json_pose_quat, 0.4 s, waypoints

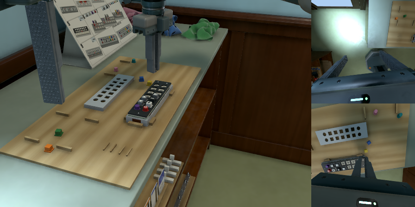R 531 -375 81, 0 -1 -100, -45 -89 1, 12. L 540 260 283, 0 0 -100, 0 -100 0, 128. Base. Camera 358 489 459, 16 -85 -50, -98 -19 1
{"right": {"position": [0.531, -0.375, 0.081], "rotation": [0.003, 0.973, -0.229, -0.001], "gripper": 0.012}, "left": {"position": [0.540, 0.260, 0.283], "rotation": [0.001, -1.000, 0.000, 0.001], "gripper": 0.128}, "base": [0.000, 0.000, 0.000]}

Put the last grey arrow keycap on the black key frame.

{"right": {"position": [0.525, -0.281, 0.075], "rotation": [-0.001, 0.996, -0.087, -0.002], "gripper": 0.007}, "base": [0.000, 0.000, 0.001]}
